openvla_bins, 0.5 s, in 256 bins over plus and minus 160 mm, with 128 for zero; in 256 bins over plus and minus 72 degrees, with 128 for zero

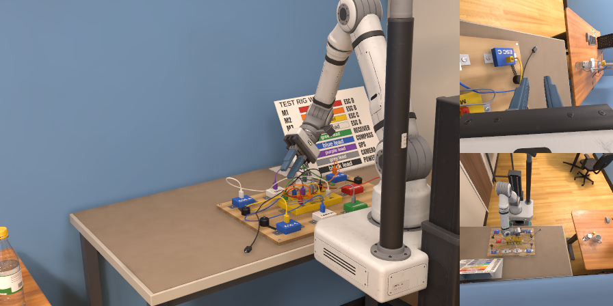R 168 52 1824, -47 76 -45, -58 -65 -48, 24. Base. Camera 1576, -3 -96 -29

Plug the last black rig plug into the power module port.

80 162 74 97 166 92 55 128 128 128
